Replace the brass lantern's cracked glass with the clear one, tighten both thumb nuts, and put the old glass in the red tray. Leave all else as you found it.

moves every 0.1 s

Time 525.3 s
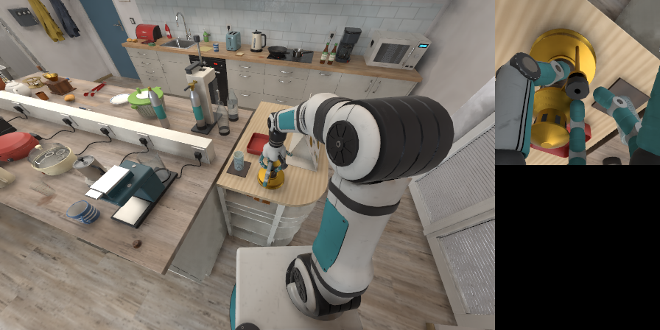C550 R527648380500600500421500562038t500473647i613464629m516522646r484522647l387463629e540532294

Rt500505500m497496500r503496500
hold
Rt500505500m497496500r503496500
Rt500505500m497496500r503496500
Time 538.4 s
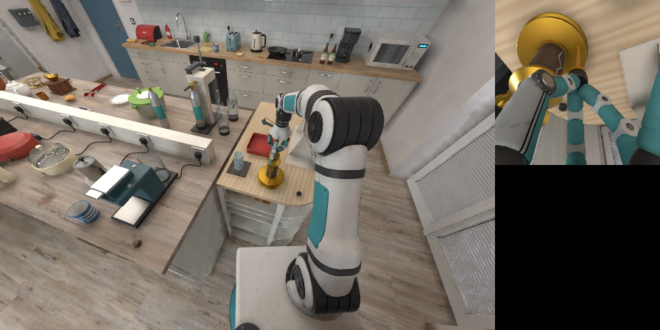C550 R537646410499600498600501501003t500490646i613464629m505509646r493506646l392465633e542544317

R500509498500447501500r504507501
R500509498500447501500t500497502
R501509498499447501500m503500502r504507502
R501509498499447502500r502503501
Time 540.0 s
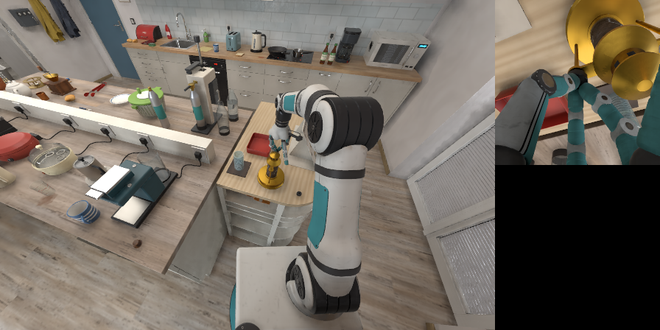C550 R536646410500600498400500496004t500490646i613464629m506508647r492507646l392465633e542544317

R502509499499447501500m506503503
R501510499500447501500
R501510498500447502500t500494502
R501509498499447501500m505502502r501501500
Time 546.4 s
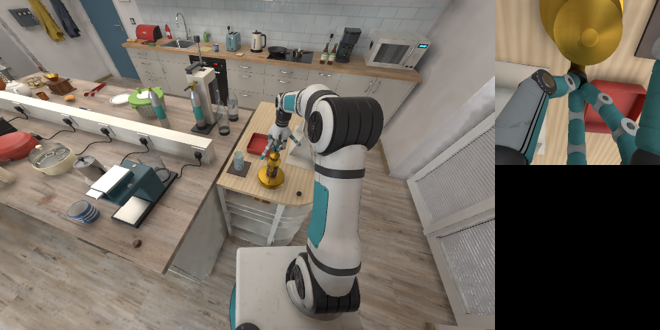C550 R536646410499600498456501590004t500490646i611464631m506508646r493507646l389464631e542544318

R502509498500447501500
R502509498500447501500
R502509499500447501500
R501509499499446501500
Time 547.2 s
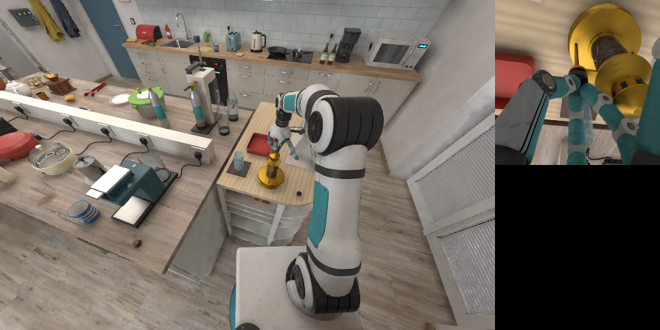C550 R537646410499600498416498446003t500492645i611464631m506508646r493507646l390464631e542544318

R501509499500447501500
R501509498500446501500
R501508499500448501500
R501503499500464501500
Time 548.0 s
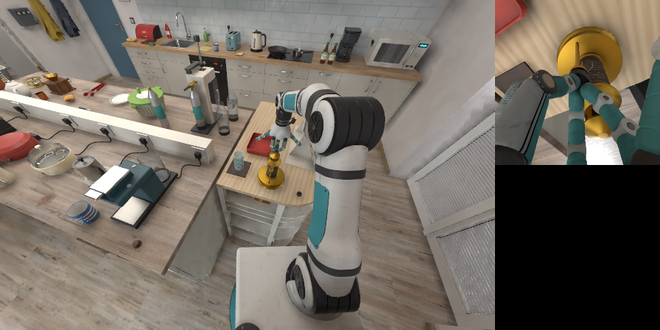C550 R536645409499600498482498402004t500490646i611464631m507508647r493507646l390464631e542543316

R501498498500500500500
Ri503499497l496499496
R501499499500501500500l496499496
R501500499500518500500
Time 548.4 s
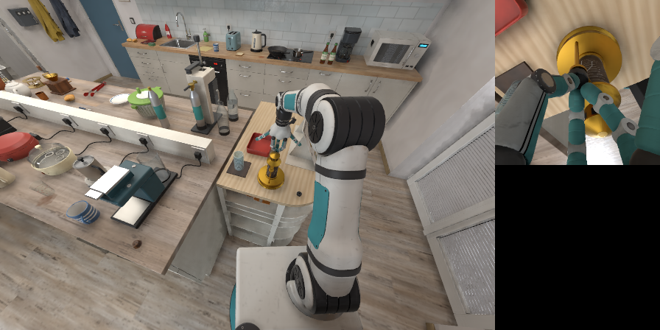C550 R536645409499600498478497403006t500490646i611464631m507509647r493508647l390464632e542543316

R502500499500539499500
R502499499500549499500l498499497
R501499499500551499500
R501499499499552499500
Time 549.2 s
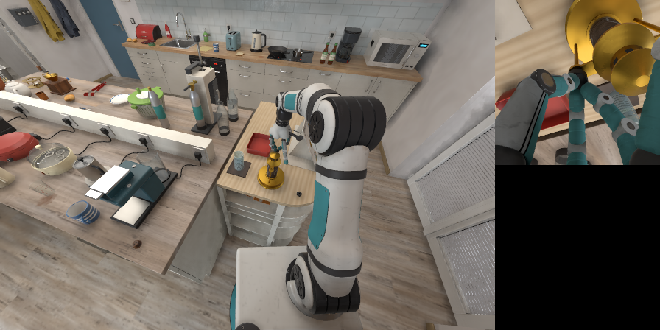C550 R537645409499600498402499519006t500490646i611464631m507509647r493508647l392465633e542543316

R501500499499552499500
R501500500500552498500
R501499499500552498500l498499498
R501499499500552499500
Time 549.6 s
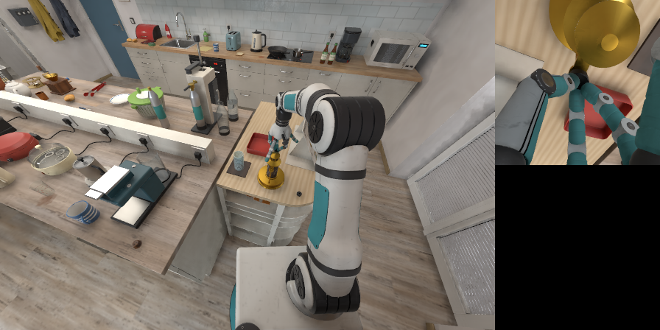C550 R537645409500600498444502583006t500490646i611464631m507509647r493508647l392465633e542543316

R501499499500552499500
R501499499499552499500l496499496
R501499499499552499500
R501499499500552499500
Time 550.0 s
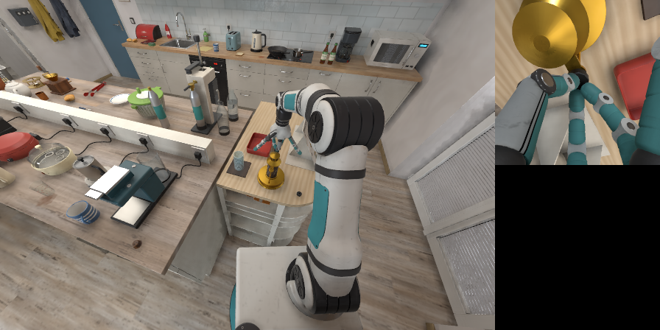C550 R537645409500600497520503598006t500490646i611464630m507509647r493508647l392465633e542543316

R501499499500552499500
R501499499500552499500
R501499499500552499500
R501499498500552499500
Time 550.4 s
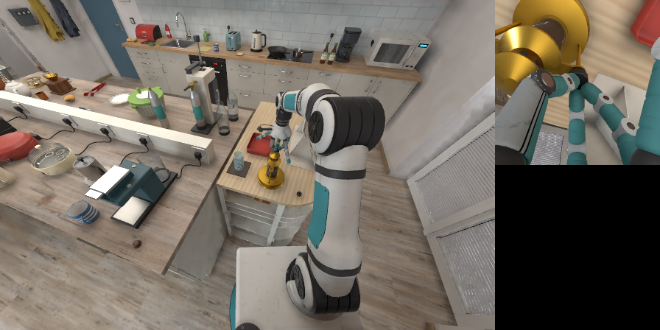C550 R537645409499600497584502554006t500490646i611464630m507509647r493508647l392465633e542543316

R501499498500552499500
R501499499500551499500
R501499499499551499500
R501499499499552499500
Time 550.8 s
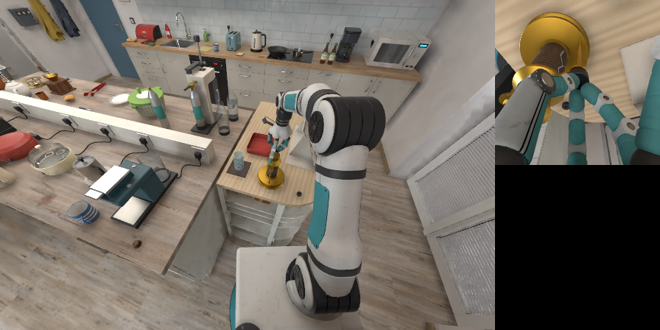C550 R537645409499600497598501478006t500490646i611464630m507509647r493508647l392465633e542543316

R501499499500552498500
R501499499500552498500
R501499499500552499500
R501499499500552499500
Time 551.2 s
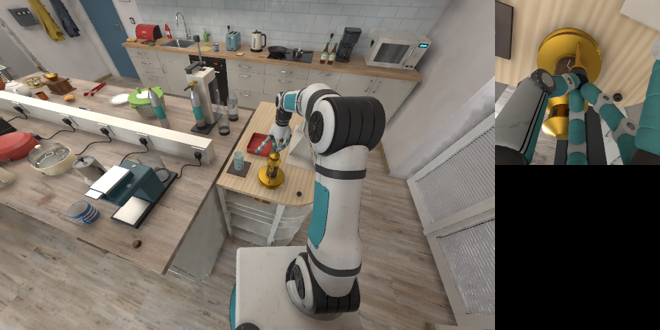C550 R537645409499600498553498415006t500490646i611464630m507509647r493508647l392465633e542543316

R501502499500542499500
R501508499500521499500
R501510499500496500500
R500509499500470501500
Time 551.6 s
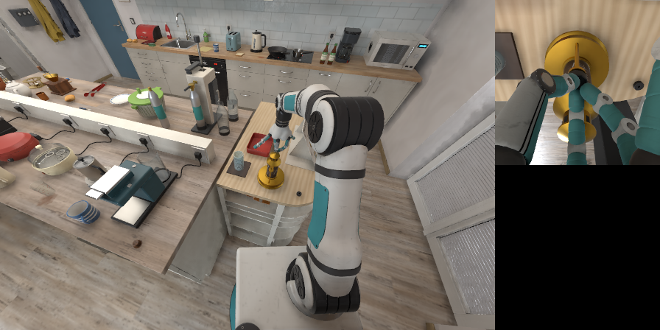C550 R537646410499600498537499407005t500490646i611464630m506508646r493508646l392465633e542543317

R500509499499453501500t500499501
R500509499499447501500
R500509498500446502500r502502500
R501509498500446502500
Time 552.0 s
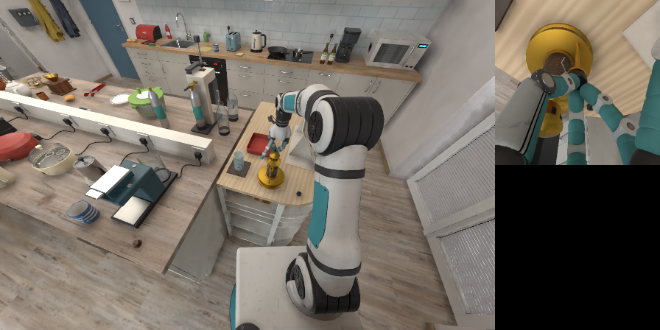C550 R537646410500600499592500460005t500490646i612464630m506508646r493508646l392465633e542544317

R501509498499447502500r502502501
R501509498499447501500m500500501r503502501
R501509498499447501500
R501509498499446501500t500499501r503503501
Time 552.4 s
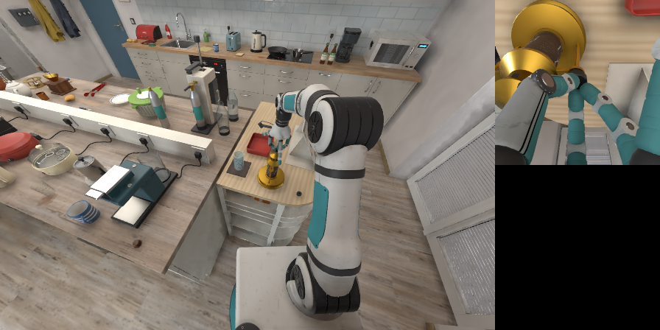C550 R537646410500600498596501527004t500490646i612464630m506508646r493507646l392465633e542544317

R501509497499446502500t500499501
R501509497499447502500r503504501
R501509497499447501500
R501509497500447501500r503505501
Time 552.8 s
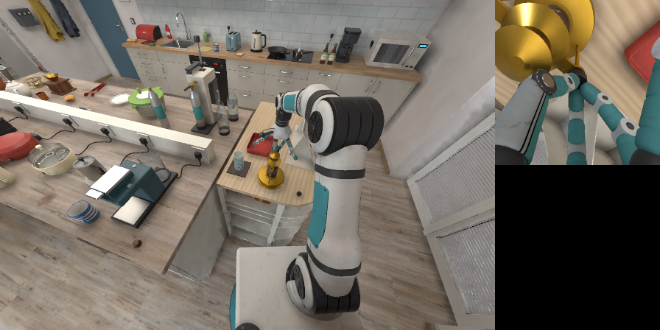C550 R537646410499600498548502588004t500490647i612464630m506508646r493507646l392465633e542544317

R501509497500446501500m500501501
R502509498499446501500t500498501m500502501r504505501
R502509498499447501500
R502509498499447501500r504506501
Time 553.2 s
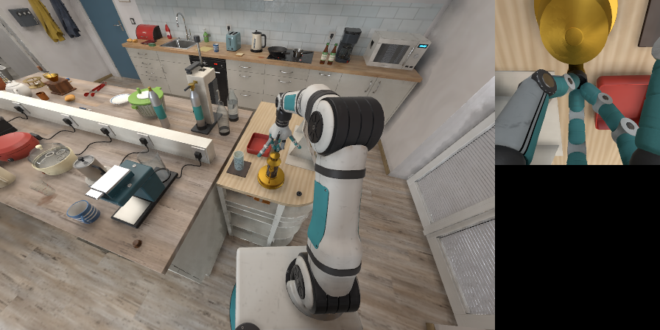C550 R537646410499600498462501592004t500490646i612464630m507508646r493507646l392465633e542543317

R502509498499447501500
R502509498500447501500m499502501
R502509498500446501500r501503501
R502509499500446501500r500501501
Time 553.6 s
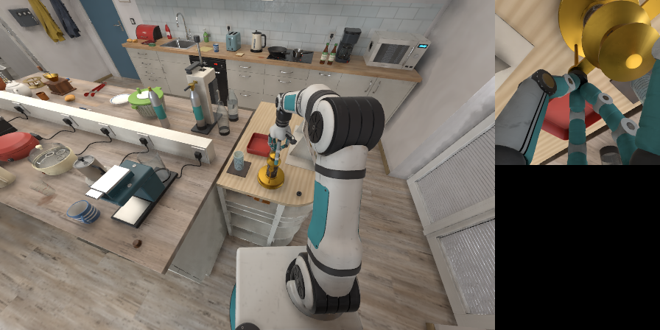C550 R537646410499600498407500537004t500490646i612464630m507508646r494508646l392465633e542543317

R502509499499447501500t500497502
R502509499499447501500
R501509499500446501500m499502501
R501509499500446501500t500496502r500502501
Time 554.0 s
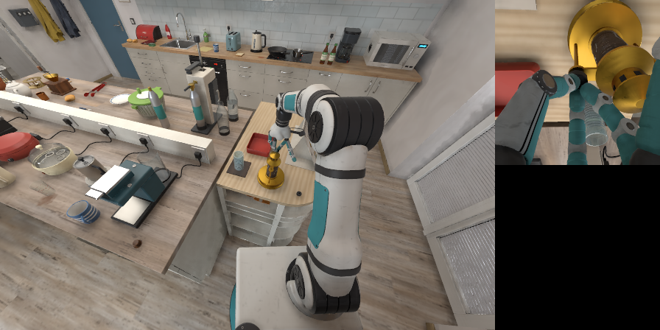C550 R537646410499600498408498460004t500491646i612464630m506509647r494508646l392465633e542543317

R501509499500447501500m499500500
R501509499500447501500
R501509499500447501500
R501508499500450501500t500495502
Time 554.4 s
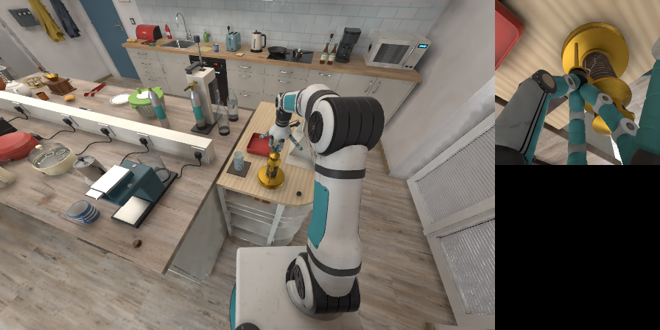C550 R537646410500600498463498407004t500491646i612464630m506509647r493508646l392465633e542543317

R501503499499468501500r500501500
R501497499
R500496499r501501500
hold
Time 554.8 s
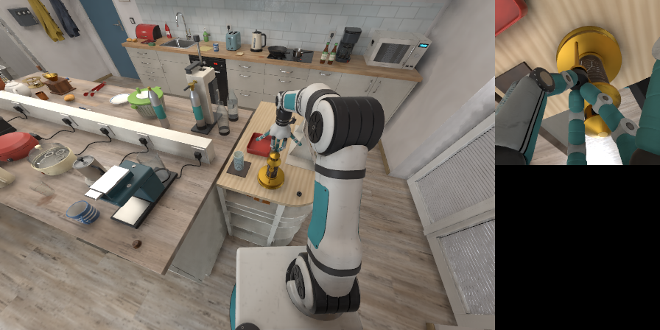C550 R537645409499600497481497402008t500486648i612464630m507509647r492508647l392465633e542543316

Rt500502499
Rt500503499
Rt500503499
hold
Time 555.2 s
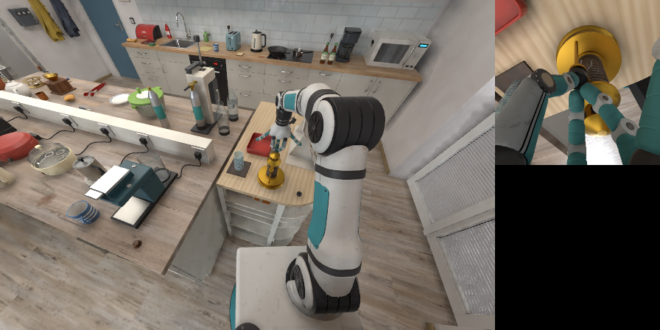C550 R537645409499600497481497402006t500489647i612464630m507509647r492508647l392465633e542543316

R502499499501511500500
R502499499500532499500
R501499499500547499500
R501500499500552499500
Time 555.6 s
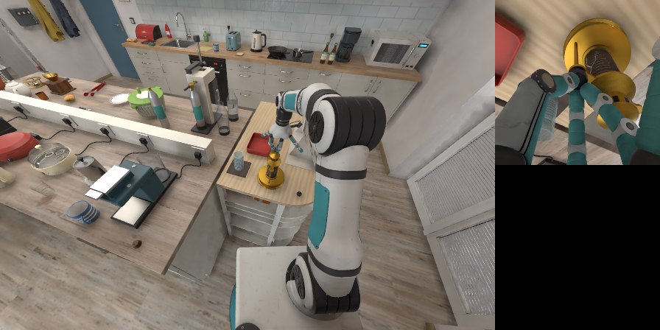C550 R537645409499600498435498424006t500489647i612464630m507509647r492508647l392465633e542543316

R501500499500552499500
R501500499499552499500
R501499499499552499500
R501499499500552498500
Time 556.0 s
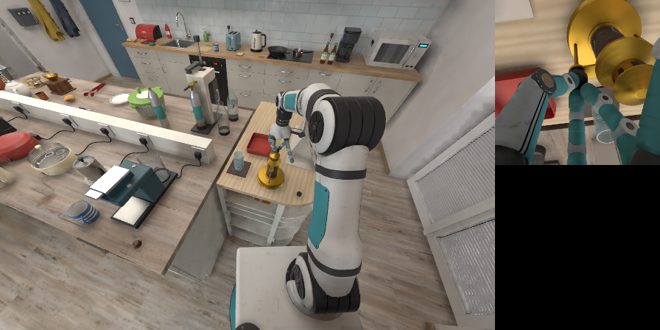C550 R537645409499600497400499493006t500489647i612464630m507509647r492508647l392465633e542543316

R501499499500552498500
R501499499500552499500
R501499499500552499500
R501499499499552499500
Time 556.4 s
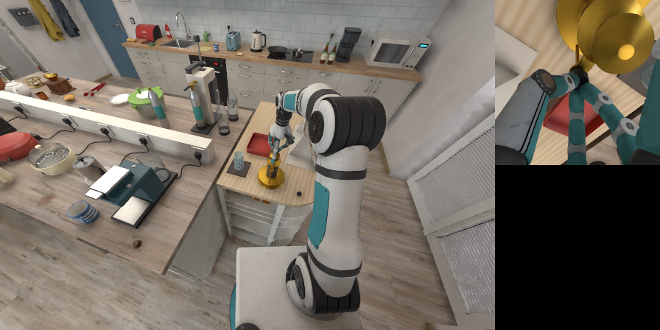C550 R537645409500600498425501566006t500489647i612464630m507509647r492508647l392465633e542543316

R501499499499551499500
R501500499500552499500
R501500499500552499500
R501499499500552499500
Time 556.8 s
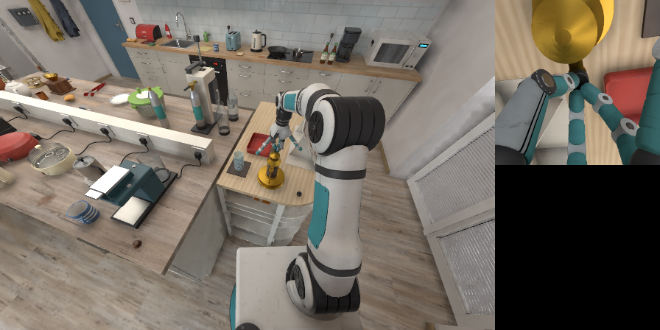C550 R537645409499600497495503600006t500489647i612464630m507509647r492508647l392465633e542543316

R501499499500552499500
R501499499500552499500
R501499499499552499500
R501499499499552499500
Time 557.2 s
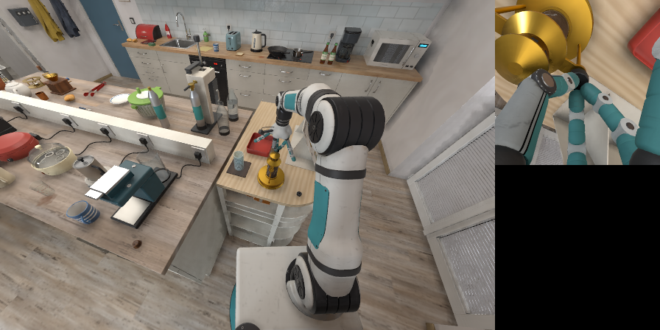C550 R537645409499600497560503580006t500489647i612464630m507509647r492508647l392465633e542543316

R501499499500551499500
R501499498500551499500
R501499498500552499500
R501499499500552498500
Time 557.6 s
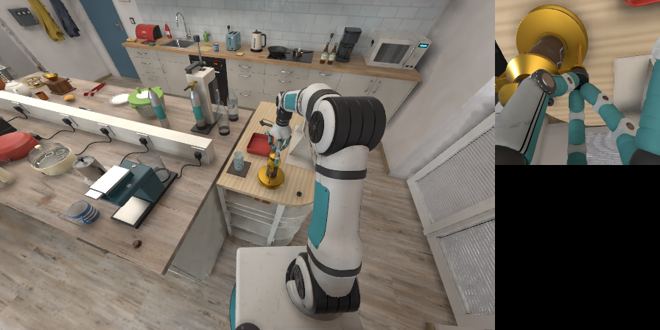C550 R537645409499600497599502514006t500489647i612464630m507509647r492508647l392465633e542543316

R501499499499552498500
R501499499500552499500
R501499499500552499500
R501499499500552499500
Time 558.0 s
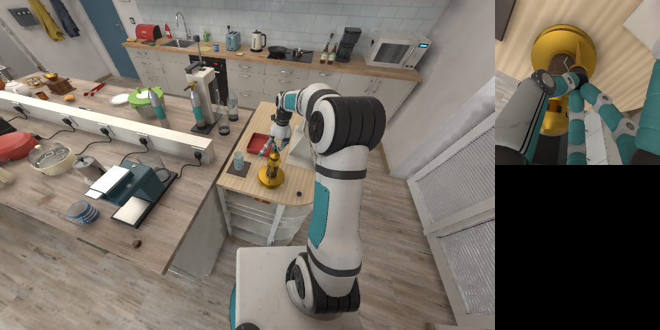C550 R537645409499600497573499431006t500489647i612464630m507509647r492509647l392465633e542543316

R501499499500552499500
R501501499500547499500
R501506499500528499500
R501511499500504500500
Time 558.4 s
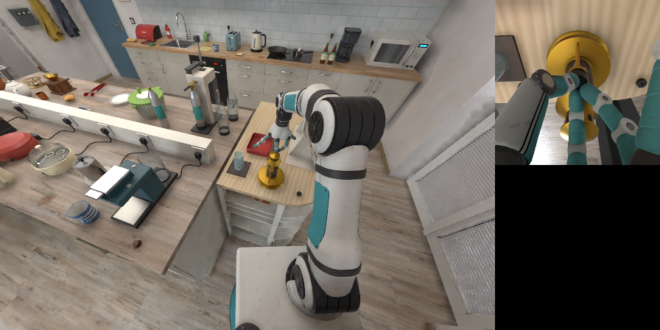C550 R537645409499600498527499404006t500490647i612464630m506509647r492508647l392465633e542543316

R501510498500476501500
R501510498499456501500
R501510498499448501500
R501510498499447501500r502501500
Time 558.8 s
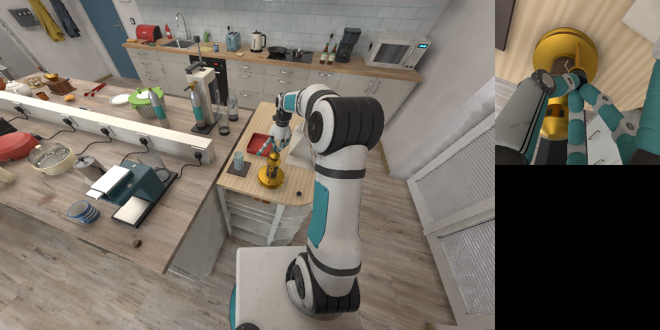C550 R537646410499600498579500438005t500490646i612464630m506509646r492508647l392465633e542543317

R501510498500447501500r503501500
R501510498500446501500m501500500
R501510498499446501500
R501509498499447501500r504501500
